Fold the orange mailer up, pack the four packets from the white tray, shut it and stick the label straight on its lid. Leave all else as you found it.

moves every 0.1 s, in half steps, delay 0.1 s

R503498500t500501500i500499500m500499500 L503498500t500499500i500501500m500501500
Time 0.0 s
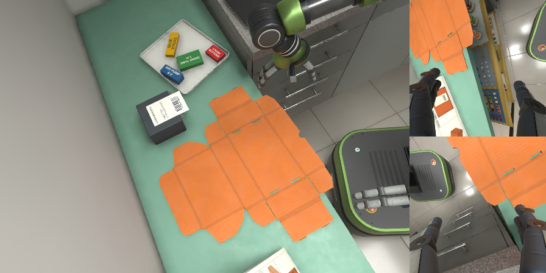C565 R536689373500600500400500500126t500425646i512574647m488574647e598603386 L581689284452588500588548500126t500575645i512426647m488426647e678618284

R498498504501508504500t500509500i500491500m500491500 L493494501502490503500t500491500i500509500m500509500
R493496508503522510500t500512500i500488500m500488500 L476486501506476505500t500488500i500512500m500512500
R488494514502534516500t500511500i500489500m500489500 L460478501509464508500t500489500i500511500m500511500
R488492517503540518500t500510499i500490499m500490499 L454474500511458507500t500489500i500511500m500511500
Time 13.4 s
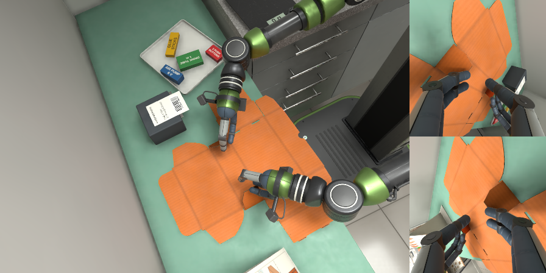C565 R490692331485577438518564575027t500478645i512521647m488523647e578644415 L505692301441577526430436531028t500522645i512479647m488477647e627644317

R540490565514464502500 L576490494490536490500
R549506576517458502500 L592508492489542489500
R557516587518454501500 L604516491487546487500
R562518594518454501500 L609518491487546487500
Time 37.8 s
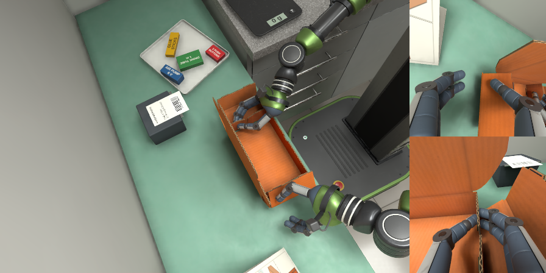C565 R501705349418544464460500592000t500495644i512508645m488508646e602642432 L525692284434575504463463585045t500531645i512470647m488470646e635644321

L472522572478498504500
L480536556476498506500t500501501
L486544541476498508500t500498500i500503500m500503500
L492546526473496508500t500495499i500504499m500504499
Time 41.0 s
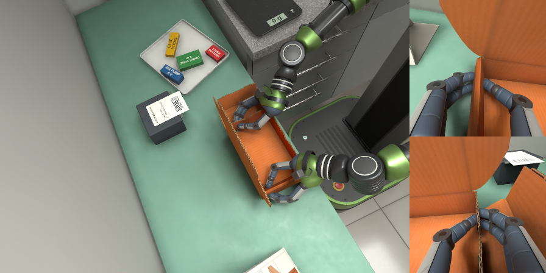C565 R501705349420550466461500592000t500494645i512508645m488509647e602642431 L520705298425559472461494592012t500516643i512487644m488486644e645644323

Rt500511495i500490496 L502524499492500496500t500494498
Rm500492496 L502520499489500499500t500495499i500502500m500502500
Rt500510495 L502520499487500503500t500494499i500503500m500504499
Ri500491496 L503518500483500508500
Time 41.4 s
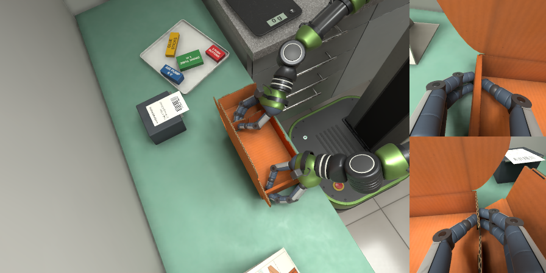C565 R502704349421551466461500592000t500494645i512509645m488509647e602642431 L520707297427560469460499592010t500513642i512487644m488486644e645644323

Rm500493497 L503518500483500511500i500504499m500504499
L503518500483502513500t500496499i500504499m500504499
L502520503484504515500i500504499
Ri500491497
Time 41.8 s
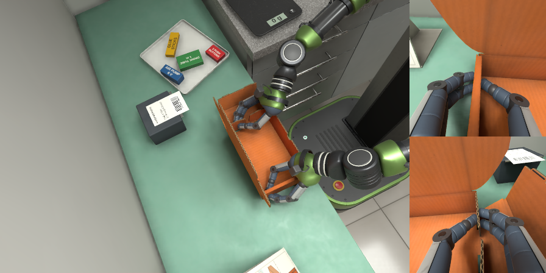C565 R502704349421551466461500592000t500494645i512509645m488509647e602642431 L520707297427557464461508592006t500511643i512488644m488489644e645643323

Rt500510496 L505526504500498510500i500505499m500503500
Lt500495499
Lm500504499
Li500506498
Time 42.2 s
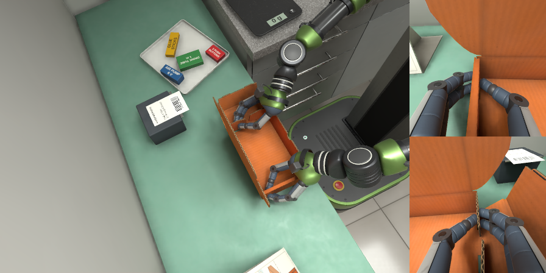C565 R502704349421551466461500592000t500494645i512509646m488509647e602642431 L519706297425554463462511592006t500511643i512487645m488489645e645643323

Lt500495498i500507498m500505499
L507530502
L507532502
L507534502t500494498
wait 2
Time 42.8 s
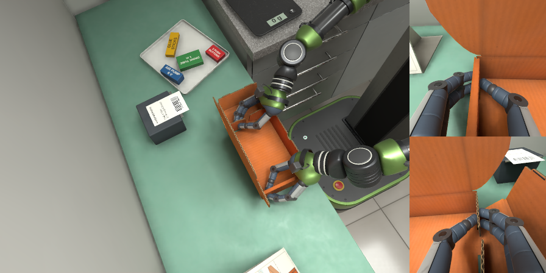C565 R502704349421551466461500592000t500494645i512509646m488509647e602642431 L519706297425554463462511592005t500510643i512487646m488489645e645643323

hold
L507532502502498516500
L507530502502500522500
L508532501501500524500
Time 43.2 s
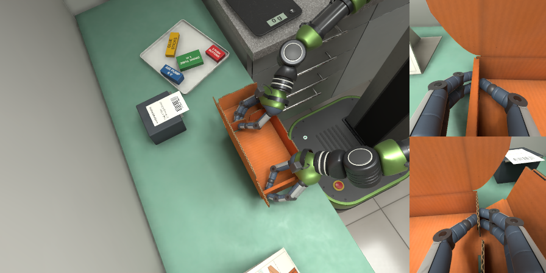C565 R502704349421551466461500592000t500494645i512509646m488509647e602642431 L519706297423552463463510592005t500510643i512486646m488488646e645644323

L511538501499498521500
hold
hold
hold
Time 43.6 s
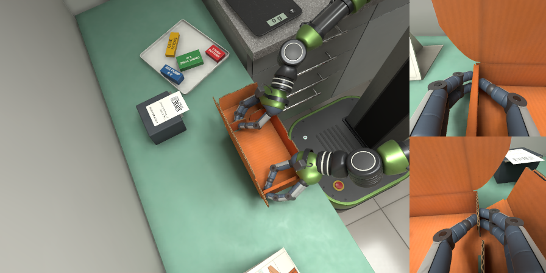C565 R502704349421551466461500592000t500494645i512509646m488509647e602642431 L518703297418543462463509592006t500509643i512486646m488487646e646643323

hold
hold
R497504500t500505498i500495498m500497499 L511540501509496498500
R498502501500502500500t500501500i500499500m500499500 L510530503512496493500
R504500502500502503500t500498500i500502500m500502500 L508530504518496484500
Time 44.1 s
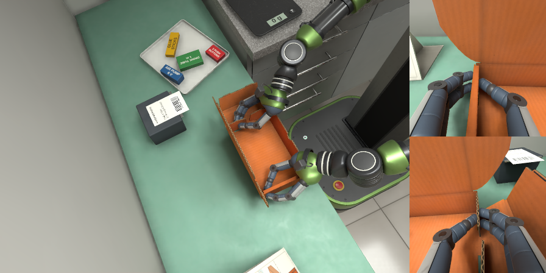C565 R502704349421552466461500592000t500494645i512509646m488510647e602642431 L518703297418544462462509592006t500509643i512486646m488487646e646643323

R511502504498502507500t500497500i500503500m500503500 L511528504518496478500
R519502508494500512500t500496500i500504500m500504500 Li500509497m500507497
R523502510493500518500t500493500i500505500m500505500 L505512504506500498500t500494498
R515504506i500503500m500503500
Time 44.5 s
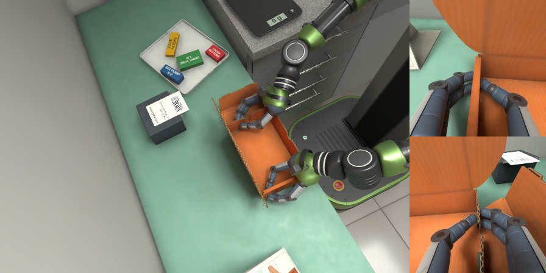C565 R504704350419547466461500592006t500490646i512513646m488513647e604642433 L519707298426558465461506592005t500510643i512487646m488488646e645644323

R501506502t500498500i500499501m500500499
R489504496498500504500i500497501m500498500
R485502494i500497500m500498500
hold
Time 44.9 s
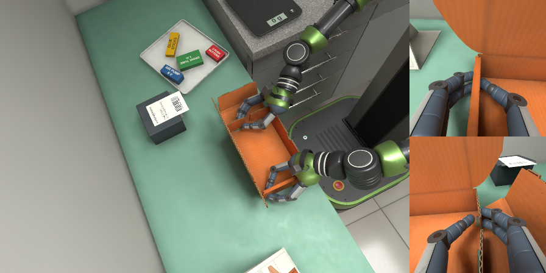C565 R504705350417543465461500592010t500486646i512513647m488514647e604642434 L519707298426557465461506592005t500510644i512487646m488488646e645644323

hold
hold
Rt500504500i500496500m500495500
Rt500505500i500495500
Rt500505500i500495500m500494500
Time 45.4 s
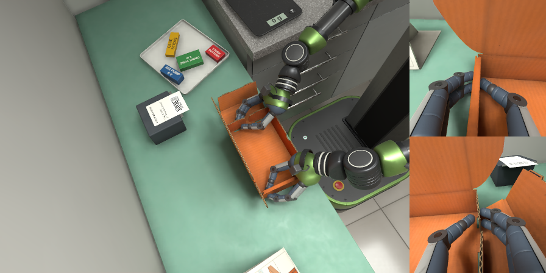C565 R504705350417543465461500592007t500487646i512511647m488512647e604642433 L519707298426557465461506592005t500510644i512487646m488488646e645644323

Rt500505500i500495500m500494500
Rt500503499i500498499m500498499
Rt500506496i500495497m500496497
Rt500510494i500493496m500493496
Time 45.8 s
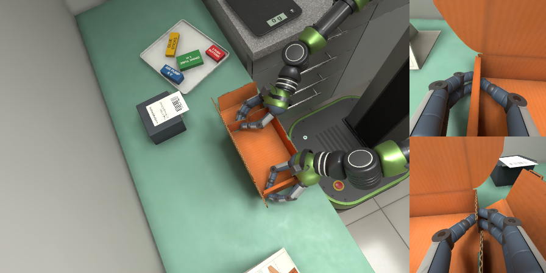C565 R504705350417543465461500592000t500491646i512508647m488508647e604642433 L519707298426557465461506592005t500510644i512487646m488488646e645644323

Ri500492496m500492496
Rt500510496
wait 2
R503504500502500496500
R504508502504500492500 L502508503
